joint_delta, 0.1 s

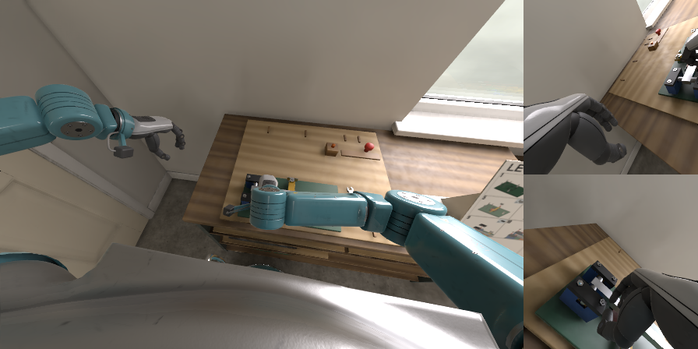R joints 56 8 -91 113 13 -103 93, 360 38 78, 0 1 -100, 100 2 0, 6, tips 18 32 106, 18 62 108, 6 43 74. L joints 100 88 -105 131 63 -48 33, 411 319 200, 0 0 -100, -94 34 0, 33, tips 15 -23 124, 23 -70 126, 7 -71 126. Torso joints 326. Base. Camera 129 10 588, 53 9 -84, 17 -99 0

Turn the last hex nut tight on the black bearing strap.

R502467508457504508491499t500500500i500500500m500500500 L500500500499501500499499t500500500i500500500m500500500 B500500500
